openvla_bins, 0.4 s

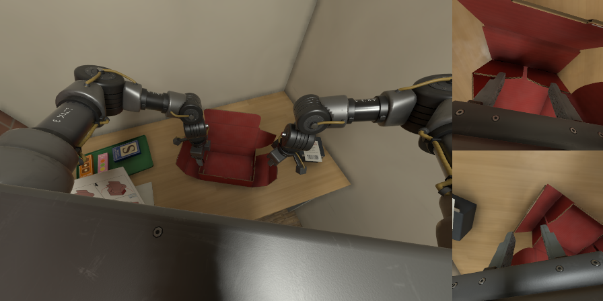R 199 36 685, -4 36 93, -81 54 -24, 45. L -110 22 785, 0 49 87, 14 -86 49, 75. Base. Head 8 60. Camera 1564, 0 -50 -87

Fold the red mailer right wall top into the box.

169 134 138 113 158 224 165 128 128 128 128 128 128 175 128 128 128 128 128
